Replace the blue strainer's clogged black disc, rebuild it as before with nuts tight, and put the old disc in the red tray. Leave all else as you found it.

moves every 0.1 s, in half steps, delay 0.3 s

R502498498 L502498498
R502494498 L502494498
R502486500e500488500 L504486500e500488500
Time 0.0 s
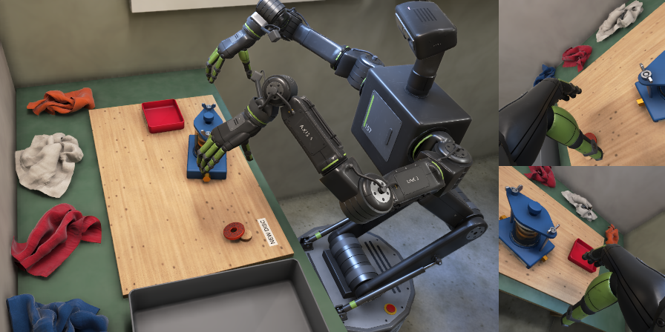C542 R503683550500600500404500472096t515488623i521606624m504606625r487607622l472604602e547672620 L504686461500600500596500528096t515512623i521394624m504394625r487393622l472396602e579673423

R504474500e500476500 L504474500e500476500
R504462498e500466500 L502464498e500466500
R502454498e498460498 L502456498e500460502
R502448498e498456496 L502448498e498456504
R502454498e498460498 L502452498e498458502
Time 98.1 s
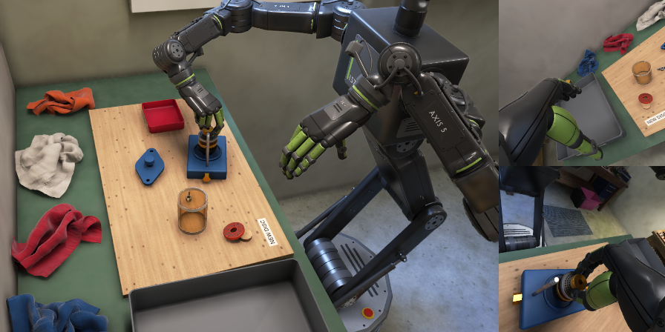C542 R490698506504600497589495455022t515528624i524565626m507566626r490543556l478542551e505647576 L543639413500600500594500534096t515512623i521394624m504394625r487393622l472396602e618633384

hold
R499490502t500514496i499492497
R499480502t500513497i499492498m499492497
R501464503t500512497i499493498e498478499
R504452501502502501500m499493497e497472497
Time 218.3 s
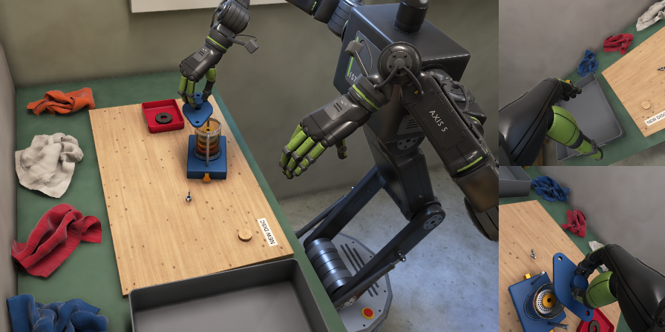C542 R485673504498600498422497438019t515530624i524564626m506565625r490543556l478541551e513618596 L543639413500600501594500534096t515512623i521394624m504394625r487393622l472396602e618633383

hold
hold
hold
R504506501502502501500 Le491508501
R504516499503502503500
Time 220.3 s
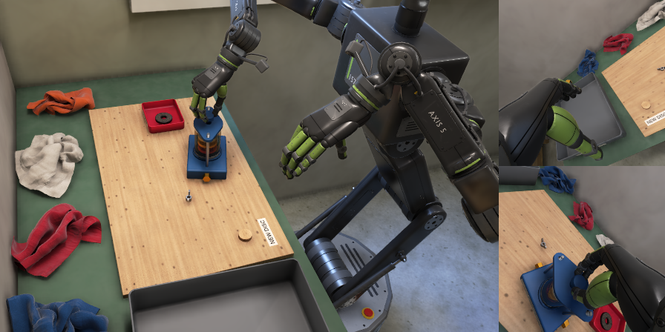C542 R490685505497600500421498439019t515530624i524564626m506565625r490543556l478541551e512624596 L543639413500600500594500534096t515512623i521394624m504394625r487393622l472396602e617634384

Rt500492500i500508500m500508500r500498504l500499501
Rt500494500i500506500m500505500r500499503l501498505
Rt500497500i500503500m500502500r500498507l500499504
Rr500500504l500499503
Rr500500504l500500502
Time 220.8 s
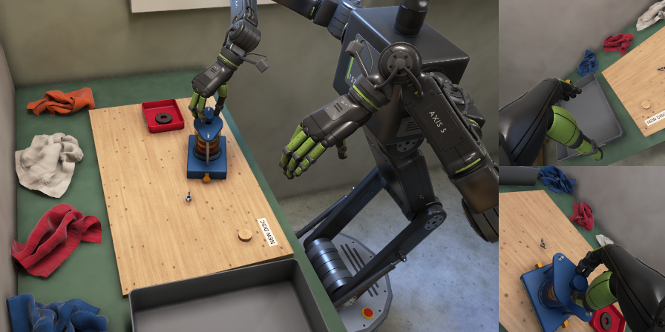C542 R490685505497600499421497439036t515522625i524572626m506573625r490542559l478540553e512624596 L543639413500600500594500534096t515512623i521394624m504394625r487393622l472396602e617634384

Rr500500502
Rr500500502l501500502
Rr500500502
Rr500500502l500500502
Rr500499501l500500502
hold
R501488503
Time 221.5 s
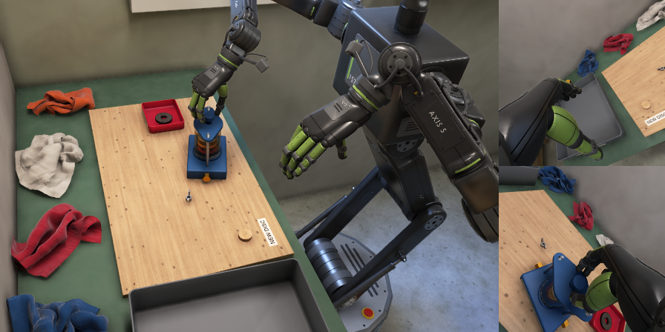C542 R490685505497600500421497439036t515521625i524573626m506573625r490541566l478539558e512624596 L543639413500600501594500534096t515512623i521394624m504394625r487393622l472396602e617634384

R502474501
R502456501
R501446496500502500500
R496460482500510500500e498468471
R492480463500518500500e488474447
R488494451500526500500
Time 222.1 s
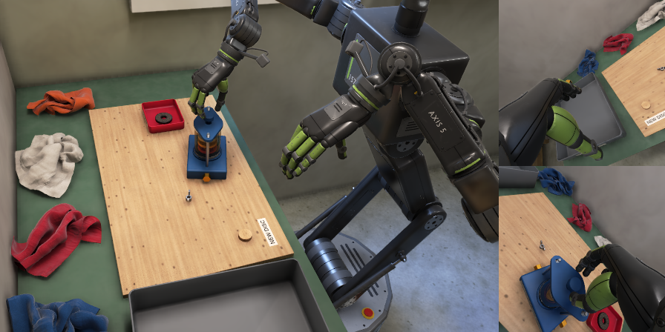C542 R490680505497600499421497439036t515521625i524573626m506573625r490540566l478539560e513622597 L543639413500600500594500534096t515512623i521394624m504394625r487393622l472396602e617634384

R486500444500528500500
R488504445499526502500
R490510445499526502500
R489514447500528500500
R489520447498530499500
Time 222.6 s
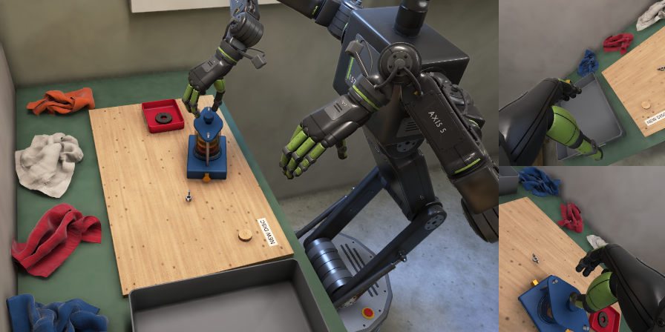C542 R488675494498600500411498454036t515521625i524573626m506573625r490540566l478539560e510616582 L543639413500600500594500534096t515512623i521394624m504394625r487393622l472396602e617634384

R491528454497524501500
R492538463499516502500e499518440
R490556469499514502500e499526444
R493578468499516502500e499544438
R493592466500518500500e502558437
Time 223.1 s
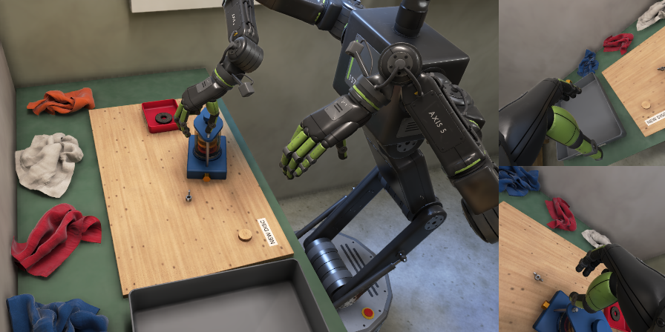C542 R484681478498600500402498479036t515521625i524573626m506573625r490540566l478539560e507619558 L543639412500600501594500534096t515512623i521394624m504394625r487393622l472396602e617634384

R493594466498518499500e506562438
R494586470497516501500
R495574479499512502500
R500554489
R501532498
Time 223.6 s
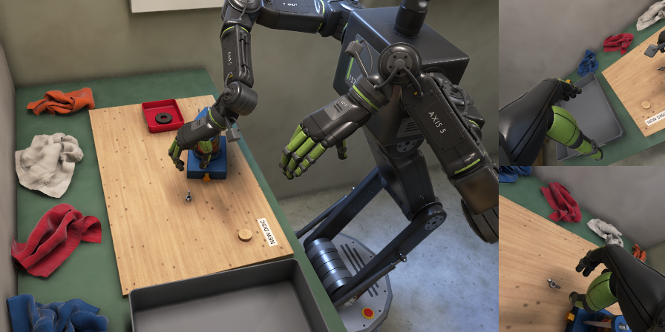C542 R481705468498600500400498495036t515521625i524573626m506573625r490540566l478539560e508634542 L543639412500600501594500534096t515512623i521394624m504394625r487393622l472396602e617634384

R501512503
R501502503
hold
hold
R499506502498502499500t500501500i500499500
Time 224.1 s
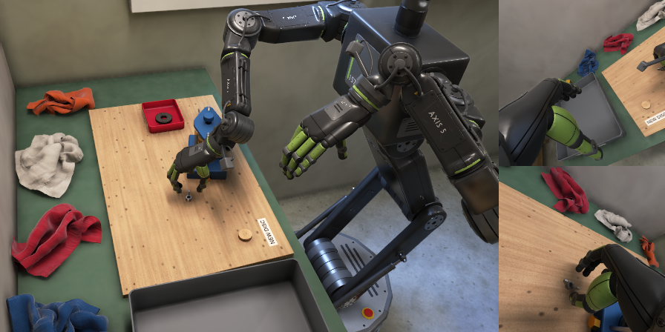C542 R481716466497600500400497499036t515521625i524573626m506573625r490540566l478539560e509640538 L543639413500600500594500534096t515512623i521394624m504394625r487393622l472396602e617634384

R499514502t501508499i499496499m500497499l501500499
R501524503t500501500i500499500m501500500l501500500
R502528501t501509498i500495499m500496499r500500499l500500499e505518487
R502524501t500498500i501500500m500499500r500500501l500500501e505514487
R501516503e503512491
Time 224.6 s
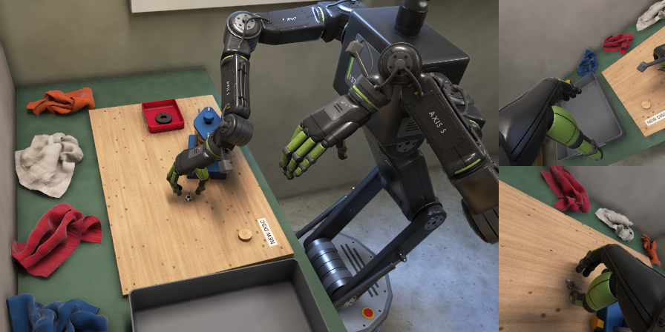C542 R481719465498600500400498499030t515526624i523570625m506571625r490540566l479539559e509643537 L543639413500600501594500534096t515512623i521394624m504394625r487393622l472396602e617634384

R501506503i500502501r500500501e502508494
Re501504496
hold
hold
Rt500504500i500493499m500496500
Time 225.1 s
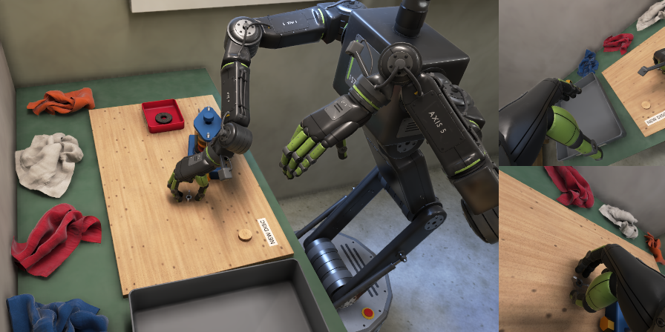C542 R481723465498600500400498499031t515524624i524570626m506570625r490540566l479539560e510645536 L543639413500600501594500534096t515512623i521394624m504394625r487393622l472396602e617634384

hold
Rt500504500m500496500
Rt500504500i500496500m500496500
Ri500496500m500496500
Rt500503500m500496500
Rt500503500i500496500m500496500
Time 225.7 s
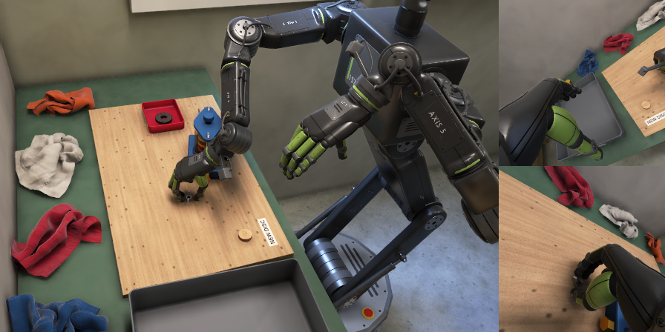C542 R481723465498600500400498499021t515528624i524563625m506565625r490540566l479539560e510645536 L543639413500600501594500534096t515512623i521394624m504394625r487393622l472396602e617634384

Rt500504500i500496500m500496500
Ri500496500m500496500
Rt499504500i500496500m500496500
Rt499499500i500495500m500501500
Ri500495500
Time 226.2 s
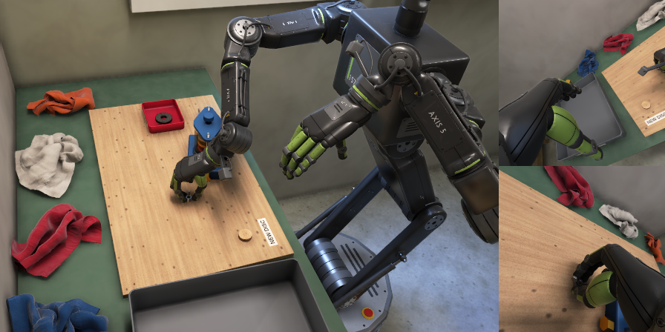C542 R481723465498600500400498499011t516533624i524557625m506559625r490540566l479539560e510645536 L543639413500600501594500534096t515512623i521394624m504394625r487393622l472396602e617634384

Rt500504499i499500499m500498499r500500499l500500499
Rt501509498i499499499m500495499r500500498l500500498
Rr500500497l501500497
Rt500505499m500497499r500500497
R501494503t500505499i499497499m500496499r500500497l501500497
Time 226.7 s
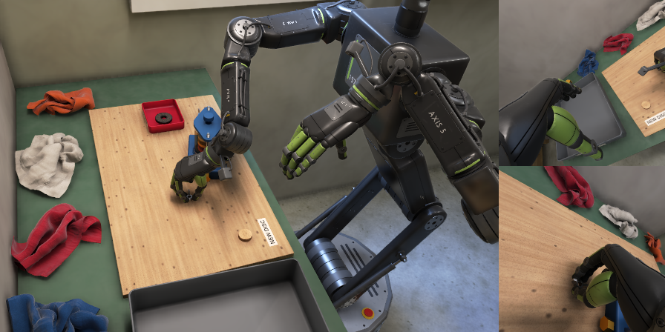C542 R481723465498600500400498499008t515534624i524554625m506559625r490540566l479539559e510645536 L543639413500600501594500534096t515512623i521394624m504394625r487393622l472396602e617634384

R501484503t500507498m500495498r500500497
R502468505r500500497l500500498
R502448507t500509498i499497499m500494498r500500497l500500498
R504428512500496500500l500500498e493456519
R509410522500492500500r500501497l500501498e491438531
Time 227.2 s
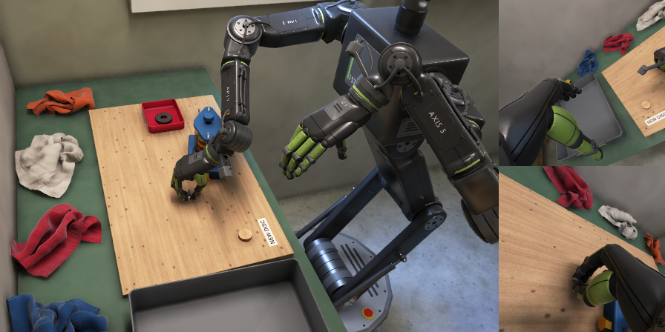C542 R481720465498600500400498499007t515534624i523554625m506558626r490540561l479539555e510643537 L543639412500600501594500534096t515512623i521394624m504394625r487393622l472396602e617634384

R514402533500486500500t500509497i500496499m499494497l500501498e490432550
R517400540500482500500t500510497
R518408543500482500500t500511496m499493496r499501499l500501499
R515414542500482500500i499496498l500501499
R515432540501482498500r500501499
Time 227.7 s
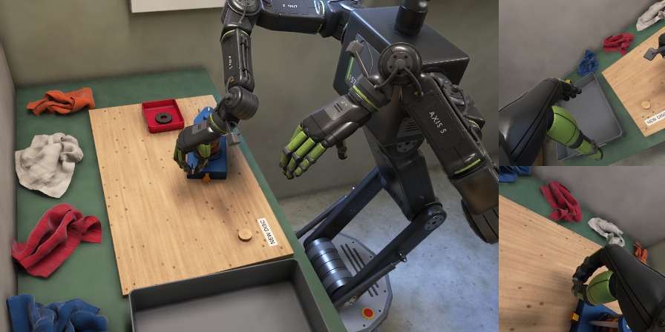C542 R483699470497600499400497491007t515534625i524554625m506558626r490541558l479540552e508630545 L543639412500600501594500534096t515512623i521394624m504394625r487393622l472396602e617634384

R517454536500484500500r500501499e504470548
R517476540500484500500i499497499
R520490550500478500500
R520496550501478498500
R515496540501484498500
